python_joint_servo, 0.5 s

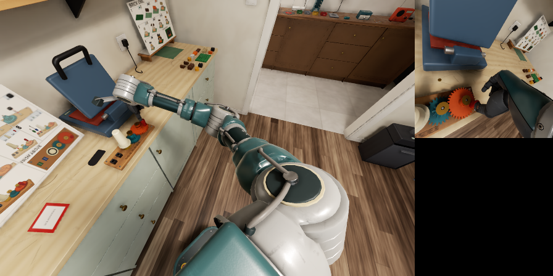R joints 59 28 -50 83 28 -84 52, 687 -142 99, 0 0 -100, 97 -26 0, 18, tips 18 23 125, 15 69 126, 6 43 74, -10 41 66, -21 39 59. Torso joints 680. Base. Camera 111 -52 573, 45 -40 -80, -66 -75 0
arm.servo_j([1.023, 0.491, -0.875, 1.441, 0.495, -1.469, 0.902])
arm.gripper.move(0.018)
arm.move_thumb(0.018, 0.023, 0.125)
arm.move_index(0.015, 0.069, 0.126)
arm.move_middle(0.006, 0.043, 0.074)
arm.move_ring(-0.010, 0.041, 0.066)
arm.move_little(-0.021, 0.039, 0.059)
torso.move(0.680)
base.move(0.000, 0.000, 0.000)

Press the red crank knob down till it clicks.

arm.servo_j([0.959, 0.505, -0.884, 1.489, 0.460, -1.451, 0.942])
arm.gripper.move(0.007)
arm.move_thumb(0.015, 0.032, 0.125)
arm.move_index(0.015, 0.063, 0.126)
arm.move_little(-0.021, 0.039, 0.060)
